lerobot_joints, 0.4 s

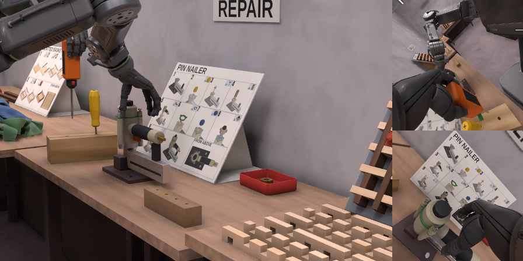R joints 121 37 -122 121 68 -62 87, 495 -103 168, -3 -2 -100, 100 6 -3, 70, tips 13 -2 105, 18 80 106, 4 81 106, -11 81 102, -23 81 89. L joints 115 57 -92 108 132 -75 -39, 420 148 307, 0 1 -100, 5 100 1, 35, tips 9 -13 104, 20 -60 106, 4 -62 106, -10 -63 103, -24 -55 92. Torso joints 647. Base. Camera -239 -1509 422, 53 82 -19, 84 -54 0
{"right_j1.pos": 121.3, "right_j2.pos": 37.1, "right_j3.pos": -121.6, "right_j4.pos": 121.3, "right_j5.pos": 67.6, "right_j6.pos": -61.8, "right_j7.pos": 87.0, "right_grip.pos": 86, "right_thumb_x.pos": 12.6, "right_thumb_y.pos": -1.9, "right_thumb_z.pos": 104.9, "right_index_x.pos": 17.6, "right_index_y.pos": 80.1, "right_index_z.pos": 105.9, "right_middle_x.pos": 3.6, "right_middle_y.pos": 80.6, "right_middle_z.pos": 105.5, "right_ring_x.pos": -10.9, "right_ring_y.pos": 80.6, "right_ring_z.pos": 102.3, "right_little_x.pos": -23.3, "right_little_y.pos": 81.0, "right_little_z.pos": 89.3, "left_j1.pos": 114.9, "left_j2.pos": 56.7, "left_j3.pos": -91.6, "left_j4.pos": 108.0, "left_j5.pos": 132.2, "left_j6.pos": -75.1, "left_j7.pos": -39.5, "left_grip.pos": 44, "left_thumb_x.pos": 8.6, "left_thumb_y.pos": -13.2, "left_thumb_z.pos": 104.1, "left_index_x.pos": 19.7, "left_index_y.pos": -60.4, "left_index_z.pos": 105.5, "left_middle_x.pos": 4.1, "left_middle_y.pos": -61.9, "left_middle_z.pos": 105.5, "left_ring_x.pos": -10.4, "left_ring_y.pos": -63.3, "left_ring_z.pos": 102.6, "left_little_x.pos": -23.7, "left_little_y.pos": -55.2, "left_little_z.pos": 91.7, "t1.pos": 646.9, "forward.pos": 0.0, "left.pos": 0.0, "turn_left.pos": 0.0}

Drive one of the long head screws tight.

{"right_j1.pos": 124.1, "right_j2.pos": 51.4, "right_j3.pos": -117.9, "right_j4.pos": 120.8, "right_j5.pos": 77.7, "right_j6.pos": -50.3, "right_j7.pos": 79.3, "right_grip.pos": 89, "right_thumb_x.pos": 12.6, "right_thumb_y.pos": -2.9, "right_thumb_z.pos": 104.8, "right_index_x.pos": 17.5, "right_index_y.pos": 80.7, "right_index_z.pos": 105.8, "right_middle_x.pos": 3.7, "right_middle_y.pos": 81.7, "right_middle_z.pos": 105.4, "right_ring_x.pos": -10.9, "right_ring_y.pos": 81.8, "right_ring_z.pos": 102.0, "right_little_x.pos": -23.1, "right_little_y.pos": 81.3, "right_little_z.pos": 89.0, "left_j1.pos": 122.0, "left_j2.pos": 49.9, "left_j3.pos": -94.6, "left_j4.pos": 108.1, "left_j5.pos": 123.2, "left_j6.pos": -65.9, "left_j7.pos": -12.2, "left_grip.pos": 25, "left_thumb_x.pos": 15.7, "left_thumb_y.pos": -59.2, "left_thumb_z.pos": 83.1, "left_index_x.pos": 17.2, "left_index_y.pos": -36.5, "left_index_z.pos": 97.5, "left_middle_x.pos": 4.0, "left_middle_y.pos": -44.7, "left_middle_z.pos": 99.4, "left_ring_x.pos": -10.4, "left_ring_y.pos": -55.2, "left_ring_z.pos": 100.6, "left_little_x.pos": -23.6, "left_little_y.pos": -55.1, "left_little_z.pos": 91.7, "t1.pos": 647.6, "forward.pos": 0.0, "left.pos": 0.0, "turn_left.pos": 0.0}
